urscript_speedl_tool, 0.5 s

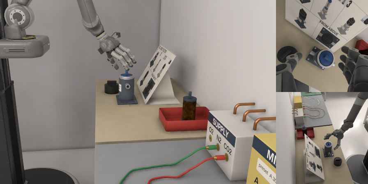R -78 313 1483, 56 82 12, 56 -27 -78, 122, tips 0 -76 176, 30 69 178, 0 70 178, -30 69 178. Base. Camera 508, 1 30 95, 100 -2 0

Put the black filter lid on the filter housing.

speedl(in_tool([-0.003, -0.105, 0.027, 0.37, -0.19, -1.46]), a=5)
rq_move(65)
set_thumb([0.000, 0.006, 0.000])
set_index([0.000, -0.003, -0.001])
set_middle([0.000, -0.001, -0.001])
set_ring([0.000, -0.003, -0.001])
set_base([0.000, 0.000, 0.000])
